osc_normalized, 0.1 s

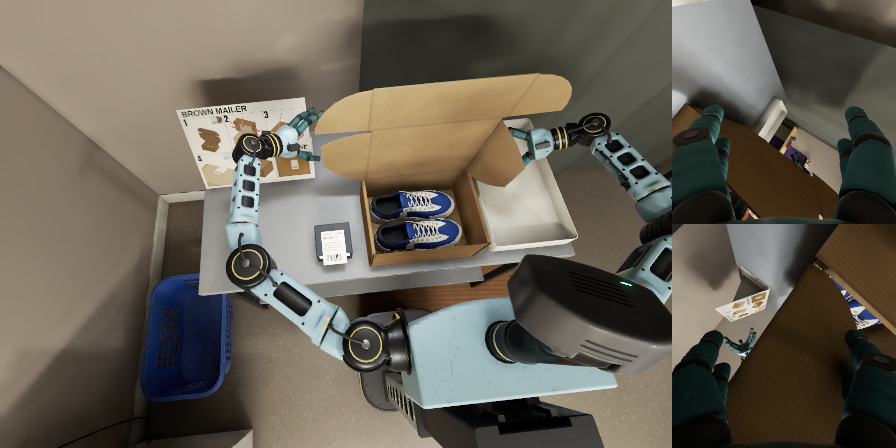R 549 -226 275, 11 87 -48, -79 -22 -57, 112, tips 19 -66 131, 19 66 131, -19 66 131, -19 -66 131. L 657 300 303, 48 -74 -47, 53 -18 83, 112, tips 19 66 131, 19 -66 132, -19 -66 132, -19 66 131. Base. Camera 72 272 1060, 37 -1 -93, -10 -99 -3

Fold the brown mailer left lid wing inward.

[0.000, 0.000, 0.000, 0.000, 0.000, 0.000, -1.00, 0.000, 0.000, 0.000, 0.000, 0.000, 0.000, 0.000, 0.000, 0.000, 0.000, 0.000, 0.000, 0.004, -0.063, -0.005, -0.003, 0.017, -0.042, -1.00, 0.000, 0.000, 0.000, 0.000, 0.000, 0.000, 0.000, 0.000, 0.000, 0.000, 0.000, 0.000, 0.000, 0.000, 0.000]
